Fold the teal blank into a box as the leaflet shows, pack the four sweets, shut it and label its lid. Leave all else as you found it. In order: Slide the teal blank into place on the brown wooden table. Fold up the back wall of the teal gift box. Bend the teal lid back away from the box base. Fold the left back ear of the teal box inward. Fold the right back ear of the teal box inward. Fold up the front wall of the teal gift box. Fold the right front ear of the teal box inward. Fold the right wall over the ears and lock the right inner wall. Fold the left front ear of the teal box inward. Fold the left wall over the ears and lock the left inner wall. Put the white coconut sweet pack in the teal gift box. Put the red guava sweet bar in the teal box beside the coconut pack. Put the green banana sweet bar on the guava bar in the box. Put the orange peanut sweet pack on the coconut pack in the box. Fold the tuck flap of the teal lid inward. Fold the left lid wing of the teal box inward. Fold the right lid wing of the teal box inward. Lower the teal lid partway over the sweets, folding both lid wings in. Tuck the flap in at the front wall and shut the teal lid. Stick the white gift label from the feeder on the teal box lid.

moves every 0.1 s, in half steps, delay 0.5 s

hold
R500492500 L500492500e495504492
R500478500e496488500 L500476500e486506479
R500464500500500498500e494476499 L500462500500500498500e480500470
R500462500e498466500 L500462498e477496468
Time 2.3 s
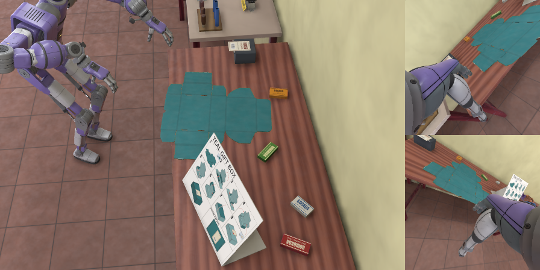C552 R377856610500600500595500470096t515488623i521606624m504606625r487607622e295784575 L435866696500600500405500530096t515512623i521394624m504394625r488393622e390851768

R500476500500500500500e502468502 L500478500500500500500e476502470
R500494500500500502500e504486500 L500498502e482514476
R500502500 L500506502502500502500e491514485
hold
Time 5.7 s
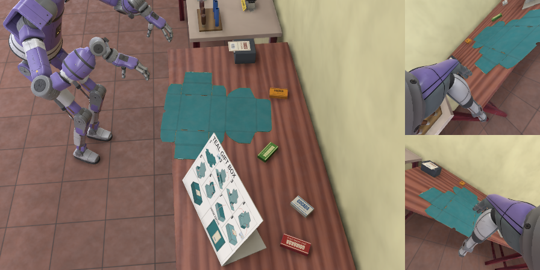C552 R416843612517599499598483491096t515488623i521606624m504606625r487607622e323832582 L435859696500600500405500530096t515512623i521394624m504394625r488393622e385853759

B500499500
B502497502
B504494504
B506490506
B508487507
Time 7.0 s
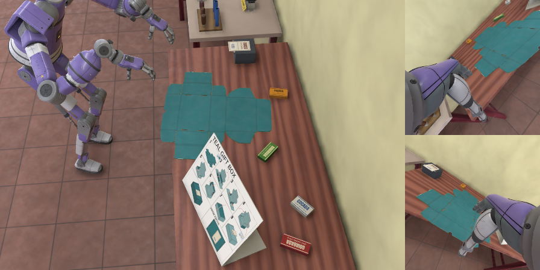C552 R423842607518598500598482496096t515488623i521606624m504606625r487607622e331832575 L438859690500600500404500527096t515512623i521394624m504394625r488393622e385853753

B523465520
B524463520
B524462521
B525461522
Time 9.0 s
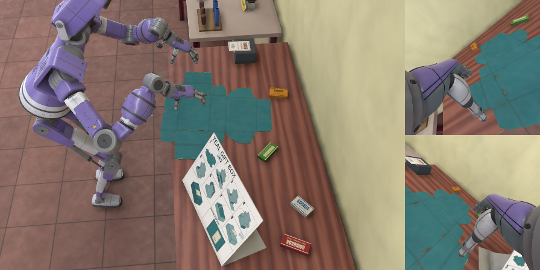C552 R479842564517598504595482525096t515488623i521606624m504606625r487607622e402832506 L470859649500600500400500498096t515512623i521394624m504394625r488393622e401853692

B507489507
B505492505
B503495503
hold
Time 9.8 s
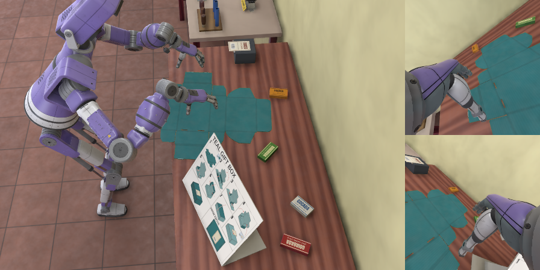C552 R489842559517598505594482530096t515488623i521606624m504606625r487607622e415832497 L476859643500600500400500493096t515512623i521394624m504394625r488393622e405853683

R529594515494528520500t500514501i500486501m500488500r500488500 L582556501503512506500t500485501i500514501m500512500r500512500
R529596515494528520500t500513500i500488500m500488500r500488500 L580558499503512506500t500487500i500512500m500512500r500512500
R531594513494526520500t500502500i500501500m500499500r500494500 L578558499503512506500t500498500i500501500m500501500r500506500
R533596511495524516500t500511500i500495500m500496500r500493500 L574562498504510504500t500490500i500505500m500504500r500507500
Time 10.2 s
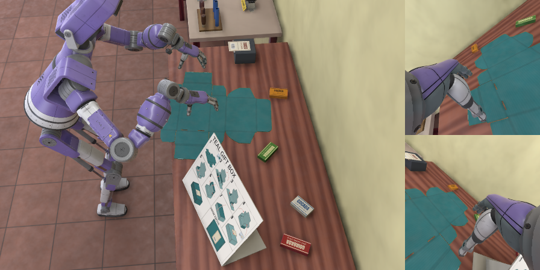C552 R490847560513599503596486525096t515489623i521604625m504605625r487605622e416833498 L480862643498600501400498495096t515511623i521396625m504395625r488395622e406853682

R536598507495520514500t500504500i500498500r500498500 L568568498502508502500t500496500i500502500r500502500
R538600503495512508500t500504500m500495500r500497500e512516545 L556578497i500504500m500505500r500503500
R538592499498506502500i500501500m500499500e509512535 L544578498t500499500i500501500m500501500
R524556498t500513499i500494500m500497500 L524550498t500486499i500507500m500504500
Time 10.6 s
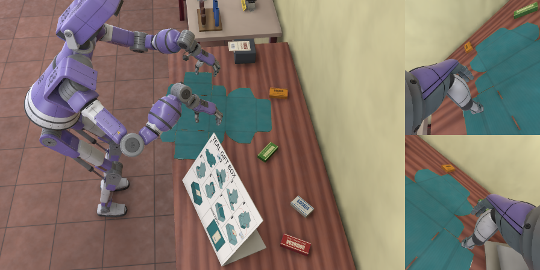C552 R497870563496600497600504502070t515505624i521589626m504590625r488589622e423841512 L499876643491600505401491505069t515495624i521412626m504410625r488411622e415848674

R508520499t499500500i500499500 L508520499t499500500i500501500m500502500r500501500
R502500498t500504500i500498500m500497500 Lt500503500m500502500
Rt500493500 Li500498500m500501500
hold
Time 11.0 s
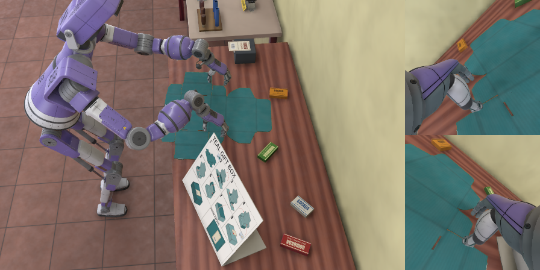C552 R505891563489599495599511492063t515509625i521587626m504587625r488586622e426845522 L511891642489599506401489508062t515491624i521414626m504413625r488414622e421845665

hold
hold
R510510501500498500500 L508510501
R520520502 L514522499500498502500
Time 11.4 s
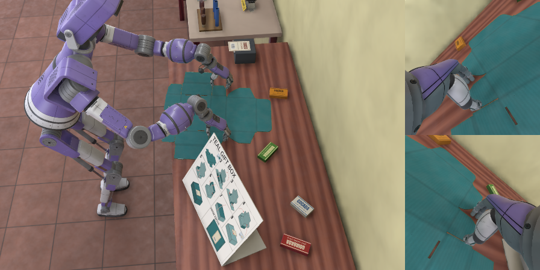C552 R506894563489599495599510492056t515514624i521584626m504585625r488585622e426845523 L512893642490599506401490508058t515489624i521416626m504415625r488415622e422846664

R516524501500498500500 L512526499
R504522500 L502520500
R488514501 L486510501
R476506504 L472506502
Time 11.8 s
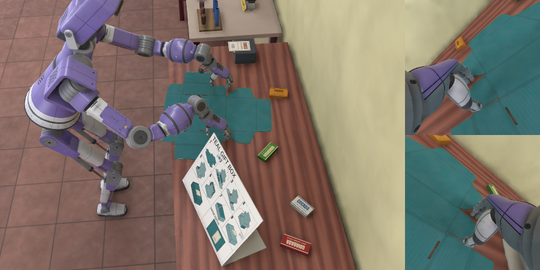C552 R507894563489599495599510492060t515509624i521584626m504584625r488585622e426846523 L513894642490599506401490508059t515490624i521416626m504416625r488415622e422845663

R468504503500496502500 L453506506502496500500
R461504505500490502500 L439506509502490500500
R459504507500488502500 L429504510500488502500
R457504508500488502500i500497499 L427504510500488504500i500503500
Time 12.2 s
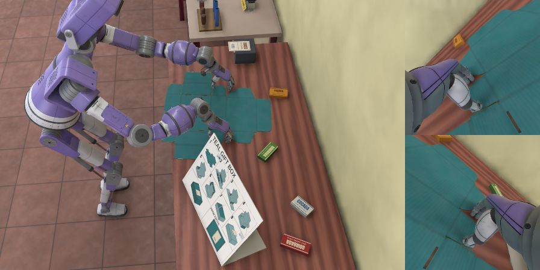C552 R508898563490599495599510493060t515509624i521585626m504584625r488585622e426846525 L513898642490599505401490507060t515490624i521415626m504416625r488415622e422845662

R459504509500488504500 L429504508500488504500
R459504507500490504500 L431504508500488502500i500504500e453524534
R467504505500492502500i501498500 L445504507502492502500
R476504504500494502500 L459504507502494504500
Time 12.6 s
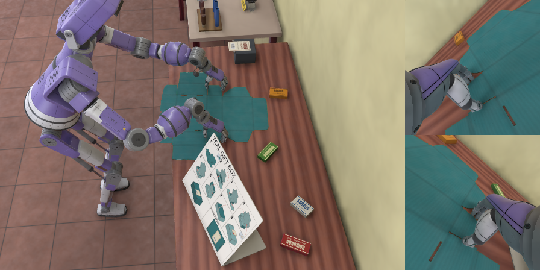C552 R501898564491599495600509498061t515509624i521586626m504584625r488585622e422849520 L502898643491599505400491502060t515490624i521414626m504416625r488415622e413854669

R488504503500496502500 L478504502500496504500
Ri500498501 L490504501
R496504500
hold
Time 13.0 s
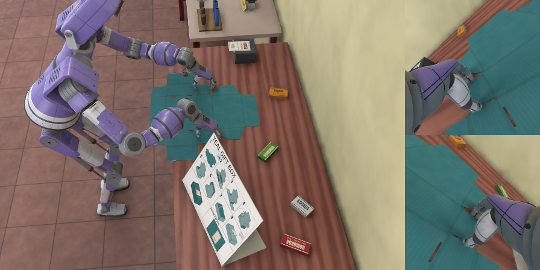C552 R494898566491599494599510505060t515509624i521584625m504584625r488585622e419850517 L490898645491599504401491495060t515490624i521415625m504416625r488415622e405858674

R498498500 L498500500
R502474500 L502474500
R506448501 L506448501
R506454499i500501500 L506454503i500499500
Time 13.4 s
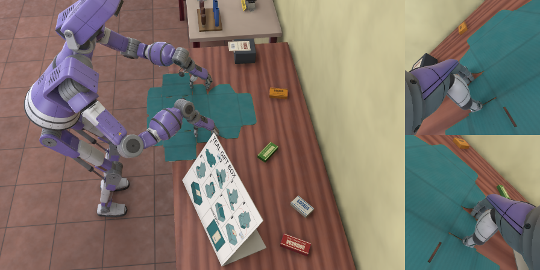C552 R492898566491599494599509507060t515509624i521584625m504584625r488585622e417850515 L486898645490599504401490493060t515490624i521415625m504416625r488415622e401860676

hold
hold
Li500499500
B499500500
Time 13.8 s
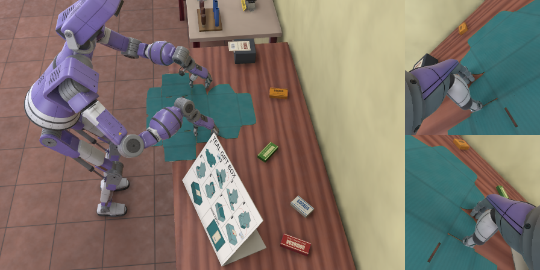C552 R493893566490599494599510507059t515509624i521583626m504584625r488585622e419849515 L487893645489599504401489493059t515490624i521418626m504416625r488415622e403858677

B491499500
B476498500
B460498500
B452498500
B451498499
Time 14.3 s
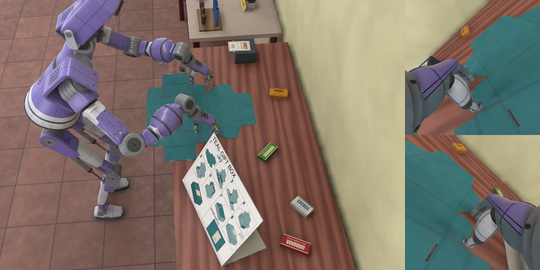C552 R493891566490599494599510507060t515509624i521584626m504584625r488585622e419848515 L487891646489599504401489493059t515490624i521416625m504416625r488415622e404858677

B460498499
B476499500
hold
L508506501
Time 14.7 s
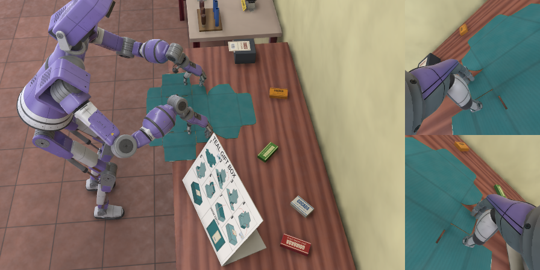C552 R479890564490599494599511507060t515509624i521584626m504584625r488585622e405848513 L473891644489599504401489493059t515490624i521416625m504416625r488415622e390858675

hold
hold
hold
hold
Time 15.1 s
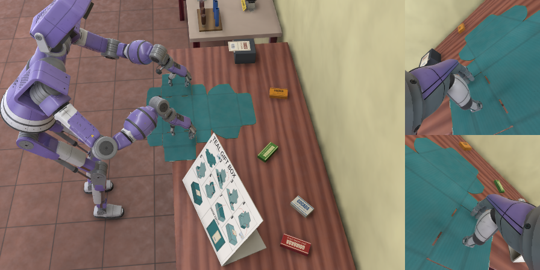C552 R466890563491599494599510507060t515509624i521584626m504584625r488585622e393848512 L460890642489599504401490493059t515490624i521416625m504416625r488415622e378858674

hold
hold
hold
Re496508506
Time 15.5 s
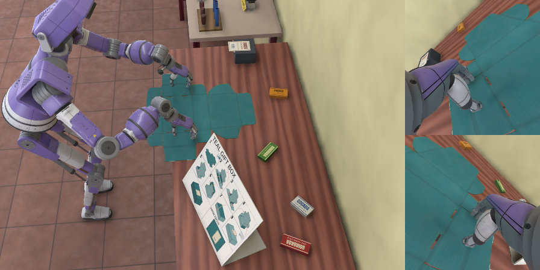C552 R467890563490599494599510507060t515509624i521584626m504584625r488585622e394848512 L462891642489599504401489493059t515490624i521416625m504416625r488415622e379858674

Re488526519
Re481540533
Re478544540
Re478542546
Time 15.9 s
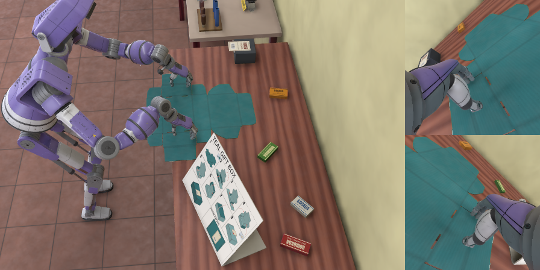C552 R468891563490599494599510507060t515509624i521584626m504584625r488585622e394848512 L462891642489599504401489493059t515490624i521416625m504416625r488415622e379858674

R500500500e480538548
Re482532545
hold
hold
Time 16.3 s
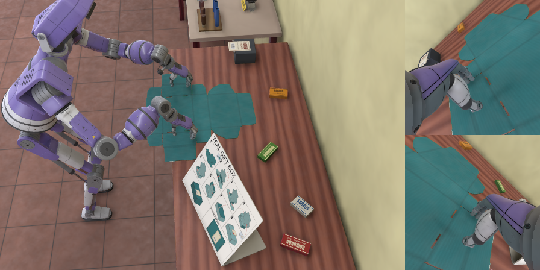C552 R468890563490599494599510507060t515509624i521584626m504584625r488585622e391855518 L462891642489599504401489493059t515490624i521416625m504416625r488415622e379858674

hold
R500500500
hold
R489498509501500494500t500505500i500496500m500495500r500495500 L508494505494498501500t500495500i500505500m500505500r500505500
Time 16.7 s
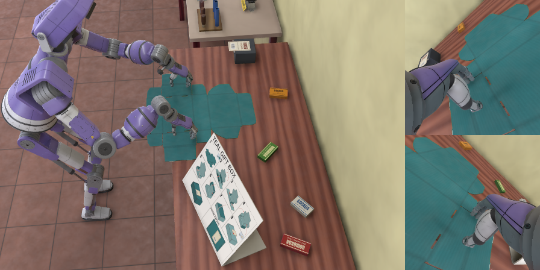C552 R467891563490599494599511507060t515509624i521584626m504584625r488585622e387861526 L462891642489599504401489493059t515490624i521416625m504416625r488415622e379858674

R469496530502500480500t500511500i500490500m500489500r500489500 L525480516480496504500t500492500i500504500m500502500
R450494546505500468500t500512500i500488500m500488500r500488500 L540466525469494505500t500499500i500501500r500501500
R441492551505498462500t500511500i500488500m500488500r500488500 L544462528465494507500t500496500i500503500m500502500r500501500
R441492551505498462500t500510500i500487500m500488500r500488500 L544466528463494507500t501486498i500509499m500506499r500501500
R444496549505498464500t500509500i500487500m500488500r500488500 L540470525465494505500t500498500i500501500m500501500
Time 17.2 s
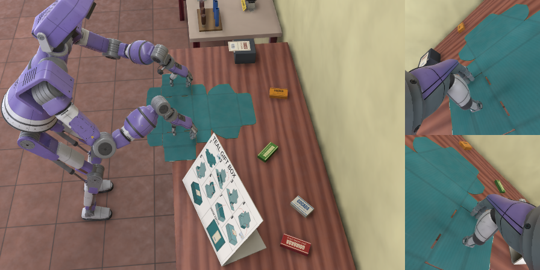C552 R467890564492599494599509507058t515510624i521583626m504583625r488584622e386862526 L462890642488599503401489492058t515490624i521417626m504417625r488416622e379857674

R443498551505500466500t500510500i500493500m500494500r500494500 L536476527466494503500t500504500i500498500m499500500
R442498549505500464500t500509500i500495500m500495500r500494500 L534484527466494501500m500499500
R439498551505498462500t501506498i499494498m500497499 L534498527464492499500
R441502551505498464500t500501500i500498500m500498500r500498500 L530514525464492495500
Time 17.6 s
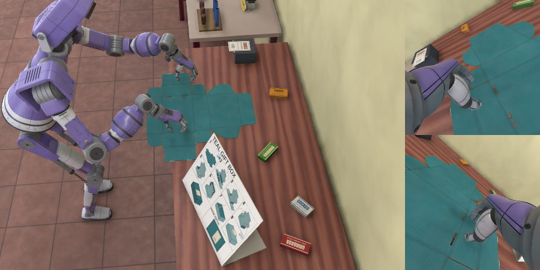C552 R457889574517598497598483508029t515524624i521568626m504568626r488569622e372869524 L471883647484596478402482492045t515482624i521423625m504421625r488419622e385852674

R443504551505500464500t500502499i500498499m500499499r500499500e424514520 L526528522466492493500
R443506551505500464500t501511497i500494498m500497499 L526538522467492491500
R446508548503500464500t500499500i500501500m499500500 L521534518473494490500
R448514546503498466500t500504499i500498500m500498500 L509520509
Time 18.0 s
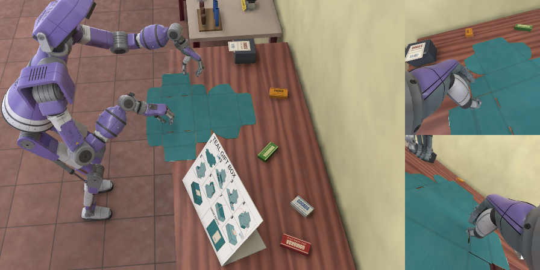C552 R445888584542591501590458507009t515535624i521558626m504559625r488560622e355875527 L478879651484587453403478493049t515485624i521421625m504421625r488420622e389847674

R457528536502498472500t499495502i500504501m500501501 L502506502
R472546522501498484500
R487554509501500492500e500500500
R496552504e508500497
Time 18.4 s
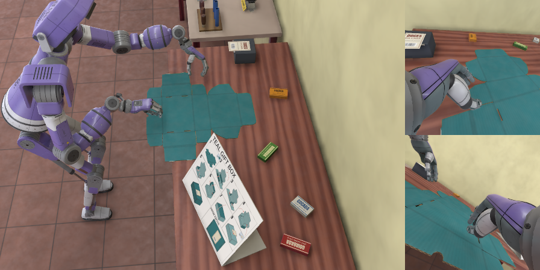C552 R434888595564577504577436505000t516540622i521554624m504557625r488559622e339877532 L484886655491574433402482493050t515486624i521421625m504421625r488420622e391846672

R500548500
R500546498
R502536500t500498501 L501500494496498504500
R502518500t500497501 L498502482487496511500
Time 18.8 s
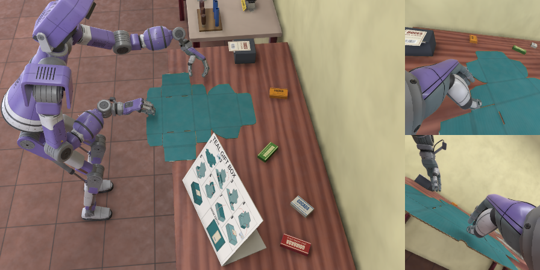C552 R428896601574567506567426505007t515536624i521558625m504558625r488559622e334877534 L484886655492573432402483493050t515486624i521421625m504421625r488420622e391846672

L497502470479494516500
L495504465476494518500
L495504461478494518500
L496504455481496516500
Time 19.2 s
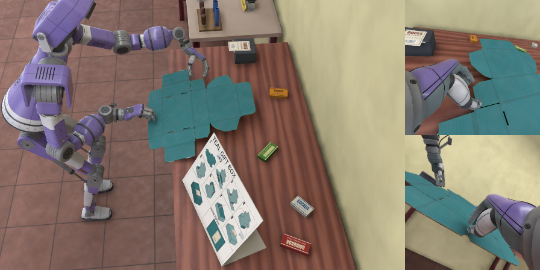C552 R428905601574567505567426505006t515537624i521558625m504558625r488559622e335877534 L484886655492573432402482492050t515486624i521421625m504421625r488420622e392846672

Rt500498500 L496500450485496513500
L497498444
Rt500499500 L496500453
L498498476
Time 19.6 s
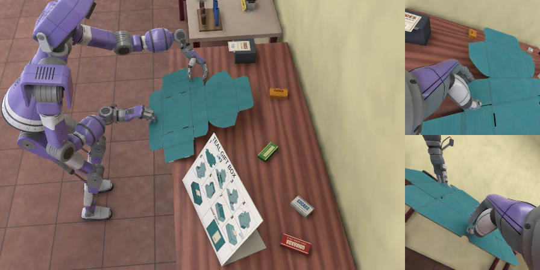C552 R428906601574567505567426505008t515535625i521558625m504558625r488559622e336878534 L483887647487560421405468492050t515486624i521421625m504421625r488420622e394845669

Rt500501500
L500500500
hold
Rt500501500 L500504500498502502500
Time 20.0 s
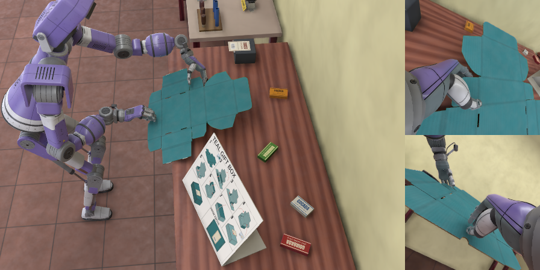C552 R428906601574567505567426505009t515534624i521558625m504558625r488559622e336878534 L482886637485553417408462493050t515486624i521421625m504421625r488420622e394847665

L502514500491506507500
L501518494489508511500
L500508482491506509500
L498500480
hold
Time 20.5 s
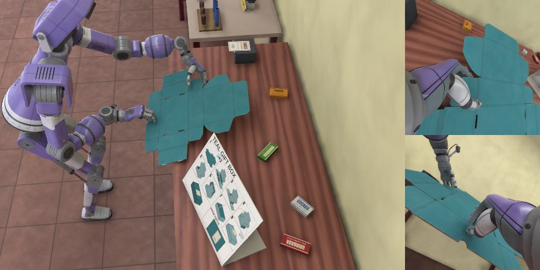C552 R428906601574567505567426505008t515535624i521558625m504558625r488559622e336878534 L482886636485553417408462493050t515486624i521420625m504421625r488420622e393848664

L500502498
Rt500499500
hold
R502490500
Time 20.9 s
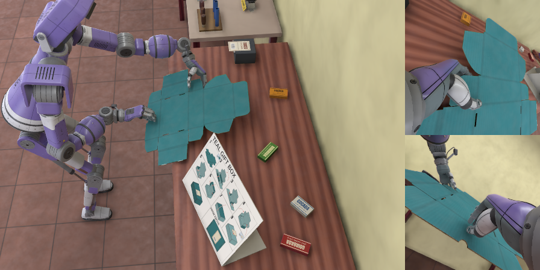C552 R428906601574567505567426505007t515536624i521558625m504558625r488559622e335877534 L482888633478547414410457499050t515486624i521421625m504421625r488420622e398843662

R504470500t500499500
R520456502500502498500
R544458506500504496500
R569460510501506494500
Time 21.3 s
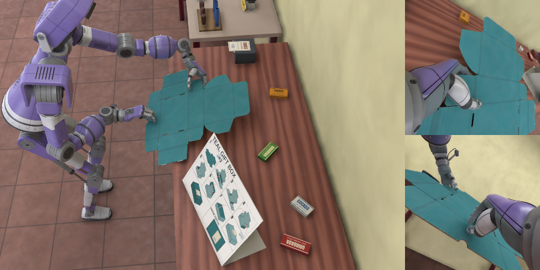C552 R428906601574567505567426505007t515536624i521558625m504558625r488559622e335878534 L482888633478547414410457499050t515486624i521421625m504421625r488420622e398843662

R581466511501506494500 L500500500
R583466511501506494500
R574474508501506494500
R560492505500506496500
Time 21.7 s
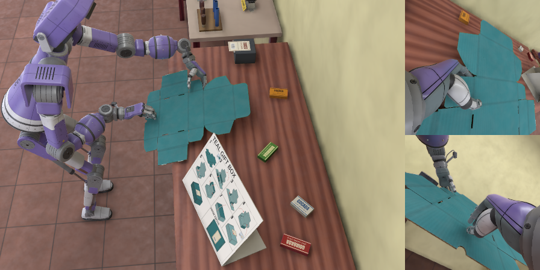C552 R431899601575566505566425505008t515535624i521558625m504558625r488559622e337878536 L482888633478547414410457499050t515486624i521421625m504421625r488420622e398843662

R542518504
R524532502 L496500500498500496500
R510530501 L488500499497500486500
R502522500 L482500498498500478500
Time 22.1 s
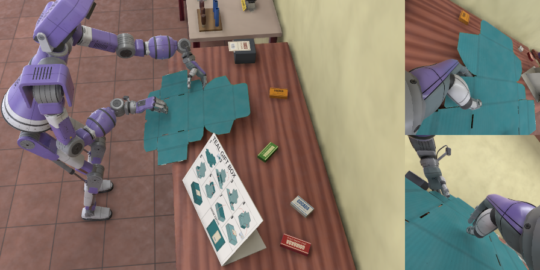C552 R446892603577563502563423502008t515535624i521558625m504558625r488559622e346879542 L482888633478547414410457499050t515486624i521421625m504421625r488420622e398843662

R500526500500500500500 L478502498498500474500
R502526498 L472498496494500473500i500505500
Rt501490504 L465490491488498473500i500507500
Rt500485506 L459482488484498471500i500509500
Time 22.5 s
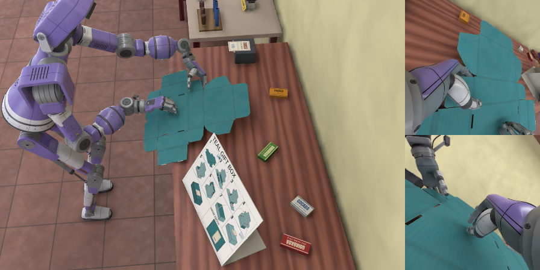C552 R456895604579562500562421500006t515537624i521558625m504558625r488559622e353878547 L481888632479547414409459499050t515486624i521420625m504421625r488420622e395847662

Rt500481507 L461482489485500469500i500510500
Rt501478507 L461490487487502469500e444540493
Rt501475506 L463494485487502469500i501512500e446532497
Rt501473506 L463496483489502469500i501513500e450528500
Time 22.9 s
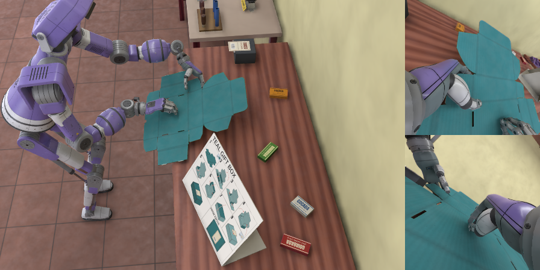C552 R455898604579561500561421500000t515547620i521558625m504558625r488559622e353878547 L477887632489547413403477499052t515486624i521415625m504421625r488420622e383859663

Rt502472506 L463498483491504467500i501513500e452524500
Rt502470506 L461502485491504467500e456522496
Rt502468506 L459504488491504467500e459520488
Rt502467505 L455510488493504465500i501508499e459518488
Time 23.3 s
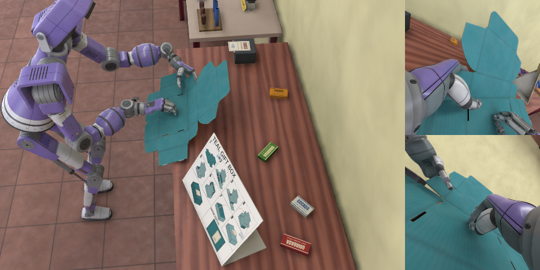C552 R455897604579561500561421500000t515547621i521559625m504558625r488559622e353878547 L470883631500540408400499499052t515486624i520416625m504421625r488420622e371867662

Rt502465505 L453518490495504465500e460514493
Rt502464505 L461520491496504472500e470510495
Rt502464505 L479512490i500504499m500501500r500503500
Rt501468503 L504500494502502502500i500502499
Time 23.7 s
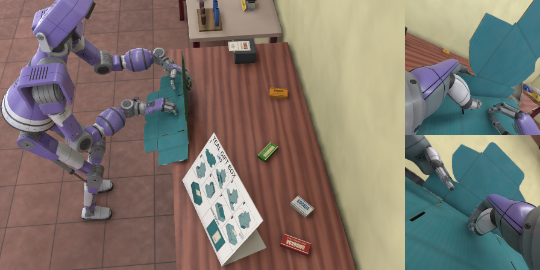C552 R455897604580561500561420500000t515545622i521558625m504558625r488559622e353878547 L462883629509533406403523499049t515486624i521422626m504421625r488420622e362872661

Rt501469502 L528486500504500520500i500500499
L546478506507498533500i499499500
Rt500470501 L551478508509498537500i499498500
L553484511511498537500i499498501
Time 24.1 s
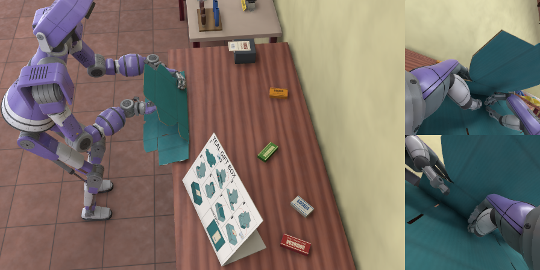C552 R455897604579561500561421500006t516537624i521558625m504558625r488559622e353878547 L455885629514528405409542499048t515486624i522426625m504420625r488419622e356874661

Rt499471501 L553490513515498537500
Rt499472502 L554496521517498534500i500499500
L561502537519498532500i500498500
Rt499473503 L560510553522498526500
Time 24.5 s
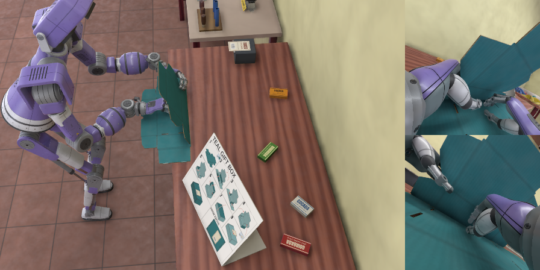C552 R456897604579561500561421499009t516534625i521558625m504558625r488559622e354878547 L460882628509533406404528500048t515486624i521424625m504421625r488420622e361870666

L552518573527498518500
Rt498474503 L538524577531500509500
Rt498474502 L522522572536502503500
Rt498475502 L507518557538502499500
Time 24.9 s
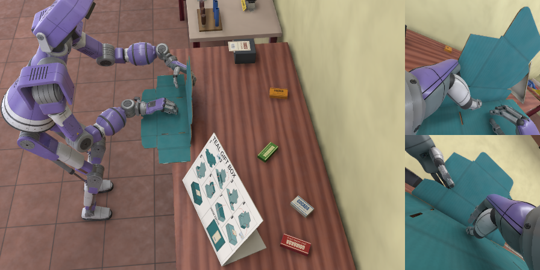C552 R456897604579561500561421499009t516534624i521558625m504558625r488559622e354878547 L470881632500544410400503501049t515486624i521423625m504421625r488420622e375861673

L498516544539502495500
L495516530539502495500
Rt498475502 L495518516539502495500
L494518501539502495500
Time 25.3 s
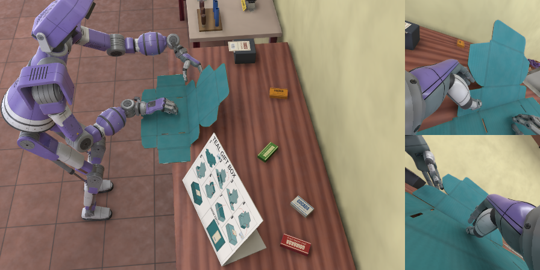C552 R456897604579561500561421499008t516535625i521558625m504558625r488559622e354878547 L480885647495560420400491500050t515486624i521421625m504421625r488420622e386850676

L493518493539502493500
L493518485537502493500
Rt498476503 L492520481539502495500
L493516485530502497500
